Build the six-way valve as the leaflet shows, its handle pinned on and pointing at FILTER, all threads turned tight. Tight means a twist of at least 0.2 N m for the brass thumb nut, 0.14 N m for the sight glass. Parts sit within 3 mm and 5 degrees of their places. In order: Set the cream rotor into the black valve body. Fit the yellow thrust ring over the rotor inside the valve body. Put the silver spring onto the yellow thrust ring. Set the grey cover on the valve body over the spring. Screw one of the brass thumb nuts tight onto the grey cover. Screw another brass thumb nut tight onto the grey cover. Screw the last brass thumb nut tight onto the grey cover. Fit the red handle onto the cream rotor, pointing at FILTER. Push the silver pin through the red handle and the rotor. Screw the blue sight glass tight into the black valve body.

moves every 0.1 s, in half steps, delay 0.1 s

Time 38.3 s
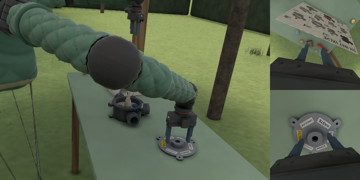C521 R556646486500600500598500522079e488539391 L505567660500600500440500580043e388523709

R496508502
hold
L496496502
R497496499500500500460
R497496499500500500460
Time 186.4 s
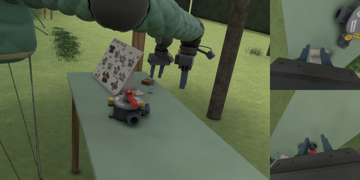C521 R554587496500600500470500404039e487506390 L539611594493598519405499468036e449496645

L535514618514500503500
L521516621512500504500
L509514624512500504500
L495514627514500503500e496526510
L486512624514502503500
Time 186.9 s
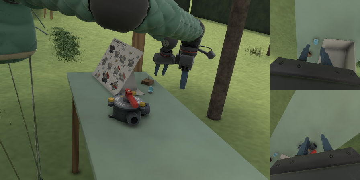C521 R554587496500600500470500404039e487507390 L545616625489595530406499467036e445504652

L479512623513500501500e481540534
L471514624512500504500e477548539
L466516624512500504500e480534532
L467512621512500504500e486524523
L469512616512500504500e479544528
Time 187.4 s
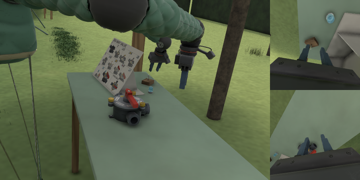C521 R554587496500600500470500404039e487507390 L538620658486590540405500467036e438507665

L472518602512500504500e481558523
L476526585510500503500e490552508
L484528550507502501500
L491522525
L496512506502500499500
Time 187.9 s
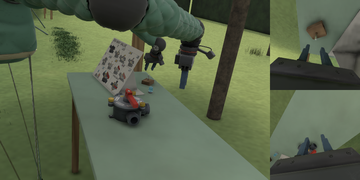C521 R554587496500600500470500405039e486507390 L534627676484587547405500468036e433515671

hold
hold
hold
L496508502
L498520501
L499532498
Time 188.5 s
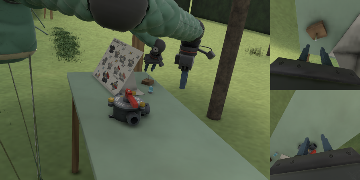C521 R554587496500600500470500404039e487507390 L534629677484587547405500468036e433517670

L501534497
L499530498e511562474
L497520499e508554477
Le506540483
L496498500502500499500
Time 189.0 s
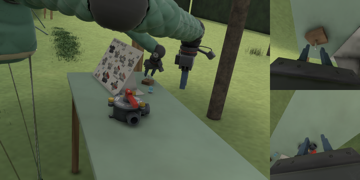C521 R554587495500600500470500404039e487506390 L535637676484587547405500468036e433525669

hold
L497496499500500500463
hold
hold
hold
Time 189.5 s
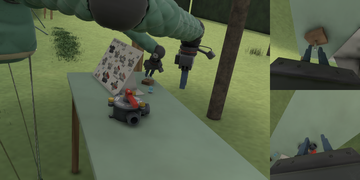C521 R554587495500600500470500404039e487507390 L534637676484587547405500467007e433525669

hold
hold
L496488500
L496478500
L499462498500502500500
L501450491498508501500
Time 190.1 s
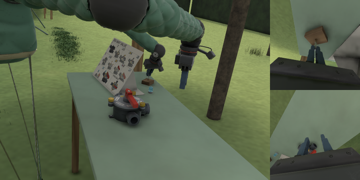C521 R554587496500600500470500404039e487507390 L534633676484587547405500468006e433523670

L508446471493524499500e504470500
L515454446486540497500
L522464422480558497500
L525478408477568501500e500498500
L528484400476572503500e503506492
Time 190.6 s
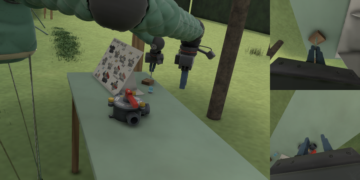C521 R554587495500600500470500405039e486507390 L539623661502592538400499508006e430514675

L528488398476572505500e509516485
L524490395475572508500e513524480
L523488398477572512500e523528467
L523484396478574515500e531530455
L518488400483572516500e537536446
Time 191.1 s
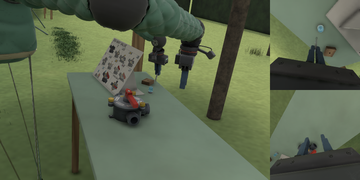C521 R554587496500600500470500404039e487506390 L547621634510599513426499567006e432515672

L516486396483574518500e543538435
L513486400487572520500
L510484401489574522500
L503484402492574523500
L495484403496574523500e553522396
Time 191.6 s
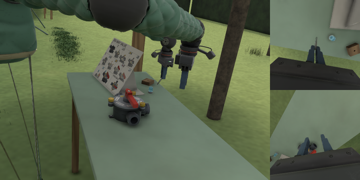C521 R554587495500600500470500404039e487507390 L551618607495600499483500599006e442522657

L484482407501572523500e550510395
L472480410505572524500e547504397
L461480414507572523500e540502406
L450480419509574522500e532496418
L441482429511572521500e527490429
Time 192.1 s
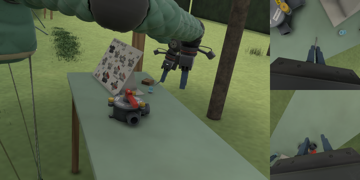C521 R554587495500600500470500404039e487507390 L543614584477596513547499588006e451519638

L434482438515572520500e524480436
L427482441518574518500
L423480449521570515500
L419482455522572513500
L418482458522572511500
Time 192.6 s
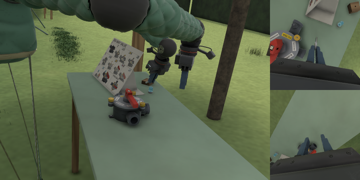C521 R554587495500600500470500404039e487506390 L525610570482588543591499541006e455509630

L419482460523572508500e510480470
L423482460525570503500e508478471
Re510504509 L423484458524572501500e507490475
L426480455524572497500e506492478
Re510500509 L425484453523570493500e505502481
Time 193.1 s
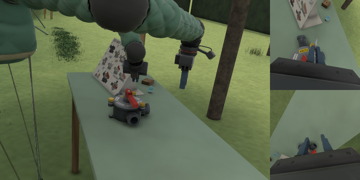C521 R554587495500600500470500404039e487506390 L506606558517576563597499475006e456501626

Re511506511 L426488450522572491500e506506478
Re509510507 L426500450521572489500e505524485
L437514450520570485500e506536487
Re507504508 L443538454517570482500e501566497
L462556464514566481500e493588516
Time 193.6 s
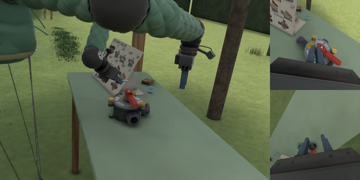C521 R554587495500600500470500404039e487507390 L489609545563560550562500422006e456507624

L476564473510562483500e485596532
L488554486506544487500e482582535
L495534493503526490500e483562533
L498516496e490538517
Le496516506
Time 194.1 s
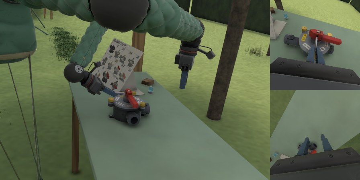C521 R554587496500600500470500404039e487507390 L486621541582550528532500405006e453526631

L497498499500500500500
L498498501
hold
L502496504e495514509
L503498503500502500500e490522519
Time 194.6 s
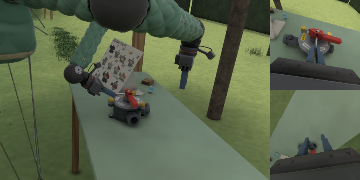C521 R554587495500600500470500404039e487507391 L486621541582550528532500405006e452527632

L506498504e489526520
L509496505e489524520
L510498503e489526520
L510498503e488526518
L510496504e488524518
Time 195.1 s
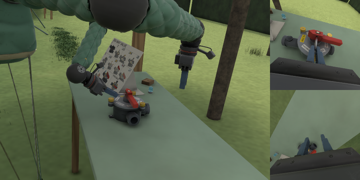C521 R554587495500600500470500404039e487507390 L489621542582550527531500405006e449533637

L513496506e488524518
L516498507e488524518
L516498508e486526519
L516496508e485526517
L516498507e488522513
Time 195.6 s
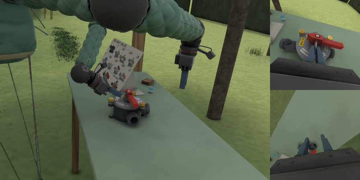C521 R554587496500600500470500404039e487507390 L493621544582550527531500405006e445539642

L516498507e493512509
L515498505
L512496504
L510496503
hold
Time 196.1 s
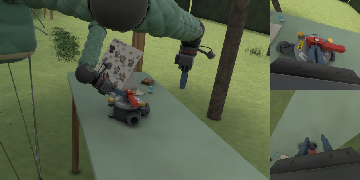C521 R554587495500600500470500404039e487507390 L498621545582550527531500405006e444540644

hold
hold
hold
L496498502500500500515
hold
hold
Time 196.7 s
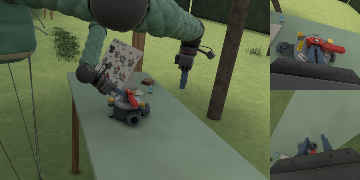C521 R554587495500600500470500404039e487507390 L498621545582550527531500405021e444540644

hold
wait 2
R499500520500490500514 L488486498498500501500
R503506544500476500500 L475474502497500503500
R506516579500458500500 L455464516495500515500
R509524602500444500500 L434460535492500527500
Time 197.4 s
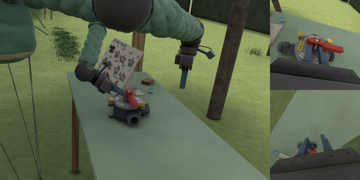C521 R555588501500600500481500402053e494508396 L495618545581552526531499405021e443538648

R511530618500434500500e585516593 L418468553488500539500
R511532623500430500500e584514602 L405480564485500547500
R509532619501432497500e577518605 L402486566483500548500
R509532617501434497500e571520607 L397486565484500550500
R506532616502434499500e567522611 L396486564484500550500
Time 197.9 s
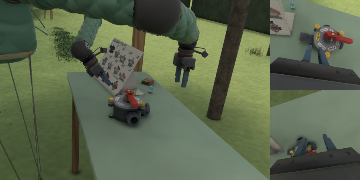C521 R558598532500600500540500408053e513512421 L473612560556581517531499405021e429532673

R504532621500432500500e565520618 L394484564484500552500
R499534619500432500500 L397484565484500550500
R492534620502432499500 L401484564484500550500
R485532618502434499500 L411484558485500543500
R480534616502434499500 L424488546488500535500
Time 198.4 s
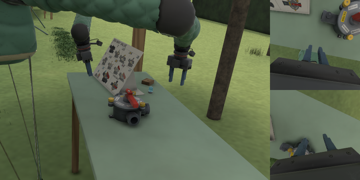C521 R559607564499600500586500449053e527517449 L447608577515599504531499405021e408527695

R474534616500432500500 L446490531493500525500
R469534614500432500500e525524621 L468494517497500514500
R464532614501432497500e520522624 L486496508
R460534613501432497500e514526624
R455536613502432499500e508534626
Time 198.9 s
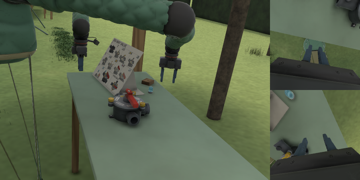C521 R551617594500600500600500508053e532522478 L437607583501600500531499405021e401525700

R453532614500434500500e502530622
R452532615500432500500e497528624
R454532609502434499500
R459538596502438499500
R468540576500448500500
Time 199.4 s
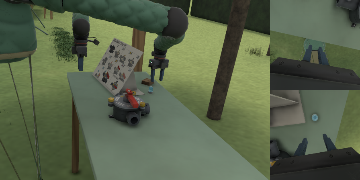C521 R540627624500600500577500563053e532528506 L437607583501600500531499405021e402525700

R478536548500464500500
R489524522502482499500 L497498499
R495512504501492497500
hold
R497496499500500500500
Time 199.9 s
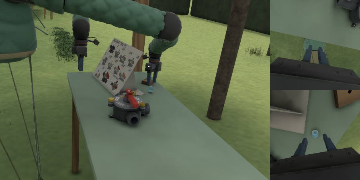C521 R537635632500600500560500580053e530532514 L437607583501600500531499405021e402525700

hold
hold
R498510501
R498522501
R497538499
